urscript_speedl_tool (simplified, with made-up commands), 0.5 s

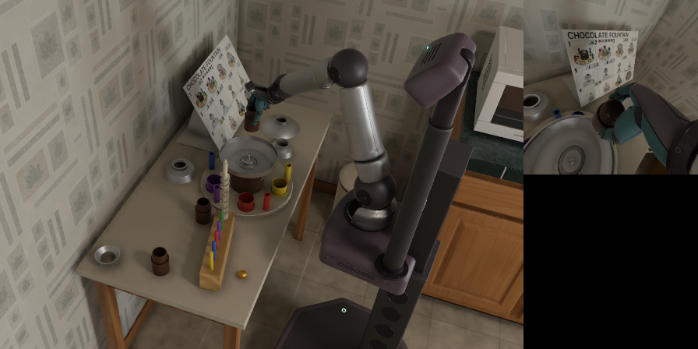R 47 1164 1580, -26 97 -5, -22 -1 98, 46, tips 15 15 124, 24 76 125, 6 77 125, -10 43 56, -22 42 51. Base. Camera 1398, 4 67 74, 100 -7 0

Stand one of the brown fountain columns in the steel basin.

speedl(in_tool([0.025, -0.146, 0.079, 0.00, 0.00, 0.00]), a=5)
rq_move(172)
set_thumb([0.000, 0.000, 0.000])
set_index([0.000, 0.000, 0.000])
set_middle([0.000, 0.000, 0.000])
set_ring([0.000, 0.000, 0.000])
set_little([0.000, 0.000, 0.000])
set_base([0.000, 0.000, 0.000])
